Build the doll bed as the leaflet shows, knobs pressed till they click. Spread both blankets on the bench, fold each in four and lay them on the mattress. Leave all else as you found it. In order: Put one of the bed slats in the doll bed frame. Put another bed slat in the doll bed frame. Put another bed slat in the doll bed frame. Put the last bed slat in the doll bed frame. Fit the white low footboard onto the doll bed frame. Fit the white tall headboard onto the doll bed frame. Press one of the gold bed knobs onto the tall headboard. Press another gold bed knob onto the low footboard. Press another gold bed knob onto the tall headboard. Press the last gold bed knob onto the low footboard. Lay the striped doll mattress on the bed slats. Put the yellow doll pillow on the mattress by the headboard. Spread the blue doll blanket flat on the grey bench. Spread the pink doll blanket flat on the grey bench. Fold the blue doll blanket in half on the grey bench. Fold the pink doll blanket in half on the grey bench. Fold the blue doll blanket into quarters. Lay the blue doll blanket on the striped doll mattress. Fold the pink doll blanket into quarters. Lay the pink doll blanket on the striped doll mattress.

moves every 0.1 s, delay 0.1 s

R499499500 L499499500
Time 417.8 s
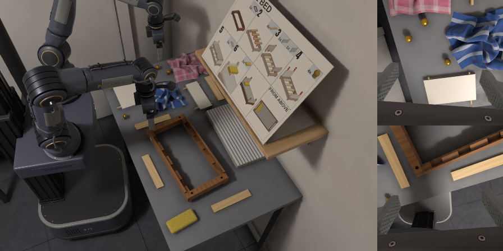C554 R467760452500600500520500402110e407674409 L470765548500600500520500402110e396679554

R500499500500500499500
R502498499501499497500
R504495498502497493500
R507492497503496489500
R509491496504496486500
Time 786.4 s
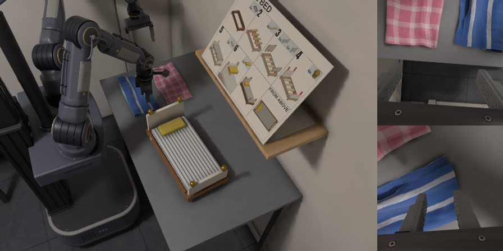C554 R457800508500600500517500402035e417683474 L447780577515593467409500459100e360717599

R487502494500483500500 L487486505493500497500
R487503493500484501500 L487487505493500497503
R490502495500488501500 L490490503495500498500
R493501497500492500500 L494493502497500499500
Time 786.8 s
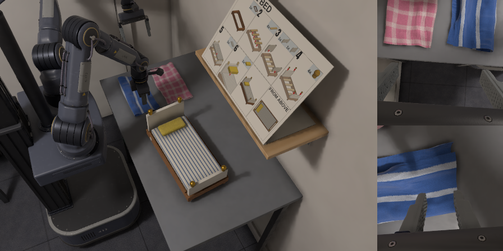C554 R452801506500600500537500407035e418681472 L442775579519589459409500459110e354718600

L497496500
R498500498
hold
hold
R500502499
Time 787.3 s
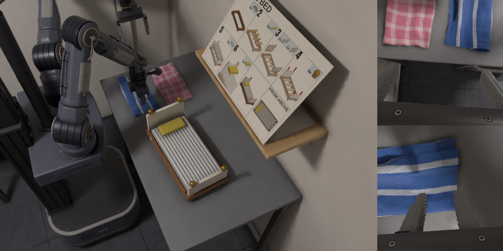C554 R451802506500600500541500409035e418681472 L441774579519588457409500459110e352719599

R501506500
R501512501
R502516501
R502518501
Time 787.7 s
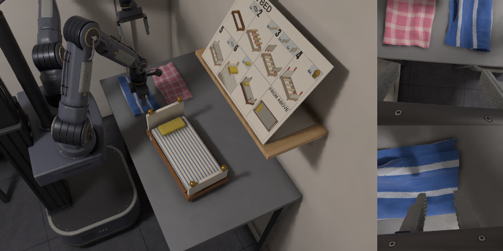C554 R452804506500600499541500409035e419682473 L441774579519588457409500459110e352719599

R501518501e506512513
R500516500e505511512
R501513500
R500510499
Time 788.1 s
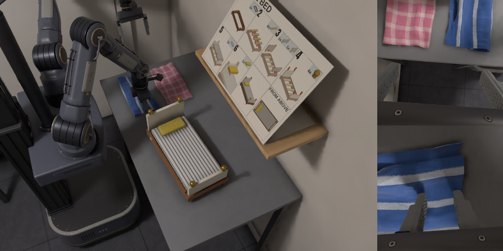C554 R452812507500600499541499409035e422687479 L441774579519588457409500459110e352719599

R500507499
R499504499
R500502499
hold
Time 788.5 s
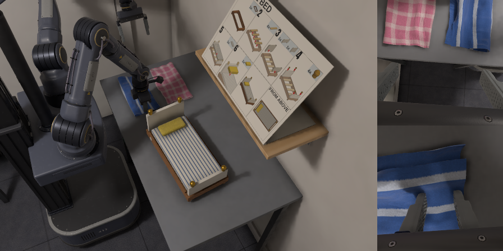C554 R452815507500600500541499409035e423688480 L441774579519588457409500459110e352719599

hold
R499502499501500500494
hold
hold
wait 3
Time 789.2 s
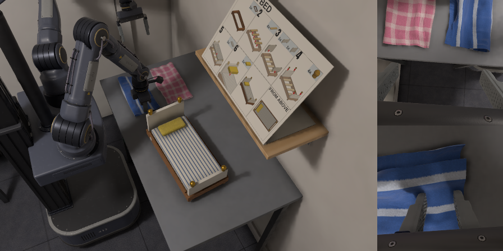C554 R452815507500600500541500409035e423688480 L441774579519588457409500459110e352719599

hold
hold
R499502499500500500497
R499502499500500500497
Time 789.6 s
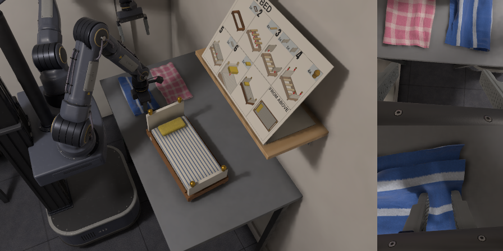C554 R452815507500600500541500409027e423688480 L441774579519588457409500459110e352719599

hold
hold
R499502499501499501494
hold
